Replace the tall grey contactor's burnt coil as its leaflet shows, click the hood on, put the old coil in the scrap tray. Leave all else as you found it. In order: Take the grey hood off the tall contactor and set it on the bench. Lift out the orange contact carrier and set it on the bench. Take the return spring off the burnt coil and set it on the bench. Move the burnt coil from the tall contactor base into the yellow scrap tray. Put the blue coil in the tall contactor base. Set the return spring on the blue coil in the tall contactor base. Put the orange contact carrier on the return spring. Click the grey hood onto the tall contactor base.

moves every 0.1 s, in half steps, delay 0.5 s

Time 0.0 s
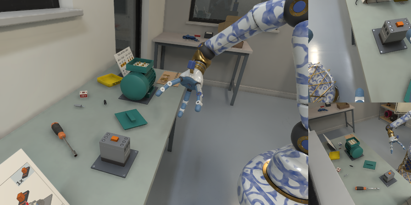C530 R530588389457559432437534569142t500418647i571541647m429541647e597505377

hold
R503502497504496499500t500506500i495497500m505497500
R507504491510490498500t500512500i490494500m510494500
R507504491512488497500t500511500i490494500m510494500
Rt500509499i491495499m509495499
Rt500506500i491495500m509495500
Rt500505500i490495500m510495500
Rt500506500i490494500m510494500
Rt500507500i490494500m510494500
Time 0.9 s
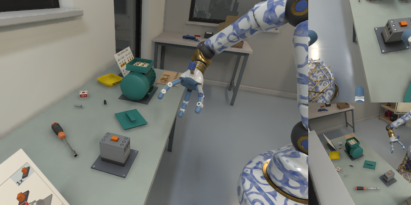C530 R531588388461563433434532568130t500427647i563536647m437537647e597504376

Rt500508500i496498500m504498500
Rt500508500i496498500m504498500
R503502497503498501500t500508500
R506504493508492499500t500501500i493495499m507495499
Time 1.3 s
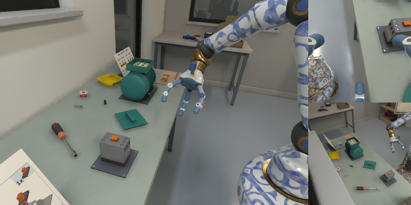C530 R532588388462564433433531567108t500435647i552530647m448530647e597504376

R507504491512488497500t500497500i500499500m500499500
R511506489516484496500t500502500i501500500m499500500e496494478
R515506490522478496500e495492470
R519506488526472496500i501501500m499501500e498490467
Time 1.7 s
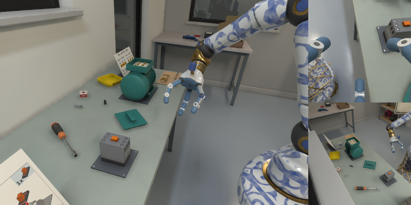C530 R532589388463564433433531567091t500445647i545526647m455526647e597504376

R522504489529468497500e501488465
R523502493533464496500e506488461
R525498499537460496500e509488458
R527492502538454498500e516488457
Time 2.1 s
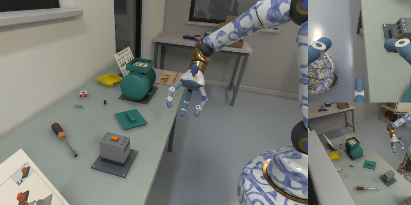C530 R534590386471571436426525562087t500446647i544525647m456525647e597503373

R526486507540450499500e523488459
R525480514542448498500e530490461
R521474520543446500500e536490465
R516468526543442500500
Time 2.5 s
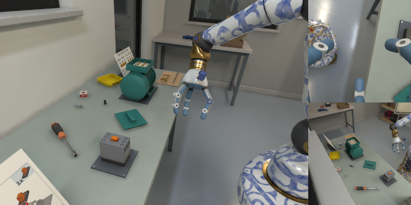C530 R541591385489587452411513543086t500449647i544525647m456525647e598500362

R511462528543440500500
R504458533541438501500
R499456537541436501500e554498500
R491454538542436503500e558500516
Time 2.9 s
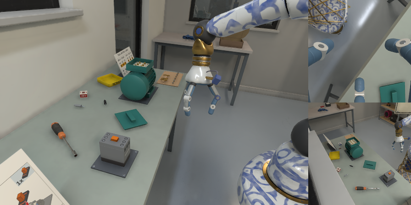C530 R546588388502597475401505512086t500449647i544525647m456525647e602498356

R481454540542430503500e559504531
R474458538539432500500e548506539
R464464535536436499500e539510549
R454472531534436500500e531512559
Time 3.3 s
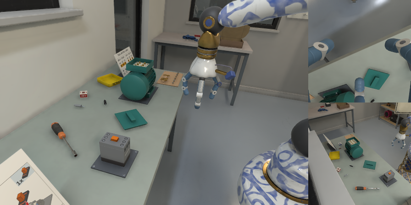C530 R548580396504600508405506468086t500449647i544525647m456525647e612497351

R446480526534436500500e521516565
R436488518533436498500e508520570
R428498509531436497500e497522574
R424508498529436497500e483524573
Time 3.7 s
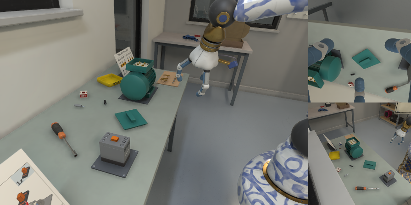C530 R543571405491593535433520429086t500449647i544525647m456525647e624497356

R420518486528438495500e474526570
R418524476528440495500e461528565
R416530466526442496500e454528559
R420536454524444495500e447528551
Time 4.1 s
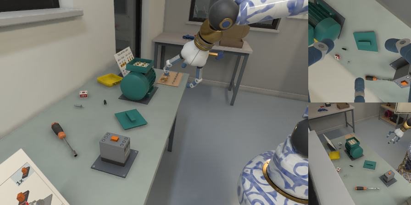C530 R530567410471584547474540412086t500449647i544525647m456525647e628501370

R425540446524448495500e444528543
R432542441522450496500e443528535
R437544437520452496500e444528528
R446542438518456497500e446526521
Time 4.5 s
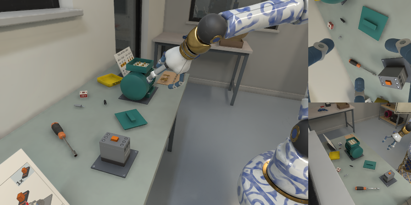C530 R509572405450575544521560423086t500449647i544525647m456525647e619508388

R454540438516460498500e450522515
R464536441514466499500e455520511
R471532449512472497500e462518506
R479528457510476498500e467516504
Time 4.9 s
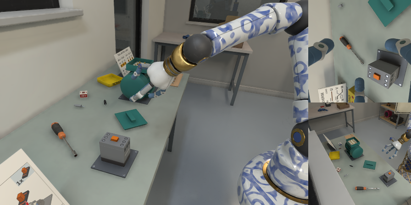C530 R495580394439571536547568445086t500449647i544525647m456525647e609512395

R484520465508482499500
R491514476504488499500
R495506487502494499500
hold
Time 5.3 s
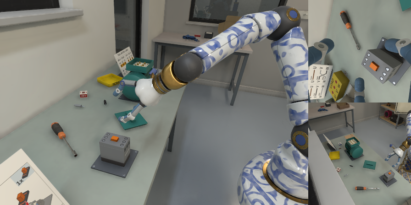C530 R485589380432569526561573469086t500449647i544525647m456525647e598517398

hold
R498514494t500499500i501501500m499501500
R494530490498498501500
R491540488
